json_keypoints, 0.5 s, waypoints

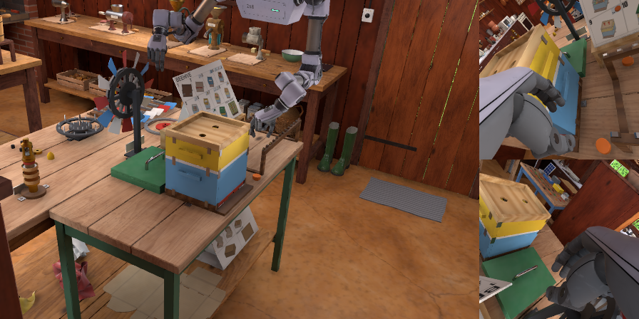R 430 -300 407, 9 5 -99, 87 48 10, 22, tips 15 28 124, 22 65 125, 5 65 125, -11 40 66, -27 37 59. L 408 190 219, 2 -4 -100, -50 86 -4, 45, tips 14 -17 124, 23 -77 125, 5 -77 125, -11 -40 66, -27 -37 60. Base. Camera 1976 842 962, -80 -38 -46, -46 88 8
{"right": {"points": [419.3, -306.8, 526.5, 411.8, -310.4, 405.0, 448.3, -290.5, 409.3], "thumb": [14.9, 28.4, 124.3], "index": [22.1, 65.4, 125.2], "middle": [5.0, 65.0, 125.4], "ring": [-11.3, 40.0, 65.9], "little": [-27.0, 37.3, 59.3]}, "left": {"points": [405.5, 194.5, 338.5, 391.3, 217.9, 217.2, 423.9, 161.6, 220.0], "thumb": [14.5, -17.0, 124.1], "index": [23.2, -77.1, 125.3], "middle": [5.0, -77.1, 125.3], "ring": [-11.3, -40.4, 66.0], "little": [-27.0, -37.4, 59.5]}, "base": [0.0, 0.0, 0.000]}

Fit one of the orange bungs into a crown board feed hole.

{"right": {"points": [419.4, -307.0, 526.4, 412.0, -310.3, 404.9, 448.1, -290.5, 409.3], "thumb": [15.0, 28.5, 124.3], "index": [22.0, 64.7, 124.9], "middle": [5.0, 64.9, 125.5], "ring": [-11.4, 40.0, 66.0], "little": [-27.2, 37.2, 59.4]}, "left": {"points": [403.0, 194.6, 141.1, 389.4, 218.3, 19.8, 422.0, 162.1, 22.6], "thumb": [14.6, -16.8, 124.1], "index": [23.4, -77.2, 125.3], "middle": [5.0, -77.2, 125.2], "ring": [-11.4, -40.4, 66.1], "little": [-27.0, -37.4, 59.6]}, "base": [0.2, 0.1, 0.000]}
